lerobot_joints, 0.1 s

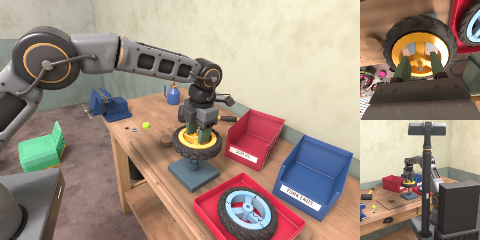R joints -8 38 68 0 74 -10, 608 81 175, 0 0 -100, 32 -95 0, 45. Torso joints 513. Camera 390 -392 519, 27 82 -50, 96 -29 5
{"j1.pos": -8.4, "j2.pos": 37.8, "j3.pos": 68.5, "j4.pos": 0.3, "j5.pos": 73.6, "j6.pos": -10.5, "grip.pos": 48, "t1.pos": 513.0}

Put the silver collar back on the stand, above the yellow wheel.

{"j1.pos": -8.4, "j2.pos": 37.6, "j3.pos": 68.2, "j4.pos": 0.3, "j5.pos": 74.0, "j6.pos": -10.5, "grip.pos": 48, "t1.pos": 513.1}
